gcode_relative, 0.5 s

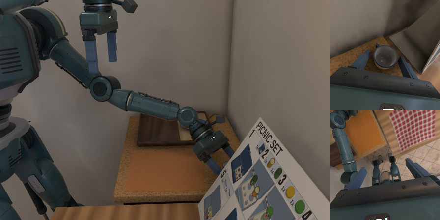R 407 -81 380, 0 0 -100, 0 -100 0, 110. L 732 38 37, 69 -40 -61, -51 -86 -1, 79. Camera 719 -799 549, -20 91 -36, 98 21 -2

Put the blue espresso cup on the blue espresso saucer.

T2 G91 G1 X0.2 Y-0.5 Z0.0 A0.0 B0.0 C0.0 S40.8
